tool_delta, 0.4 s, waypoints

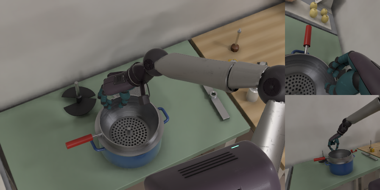R -69 1209 773, -3 100 1, -100 -3 5, 20, tips 15 29 124, 24 65 125, 6 64 125, -10 40 66, -22 39 59. Camera 1364, 1 83 56, 100 -1 0

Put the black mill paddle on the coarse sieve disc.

R412621499499502500501t500500500i500500500m500500500r500500499l501500499
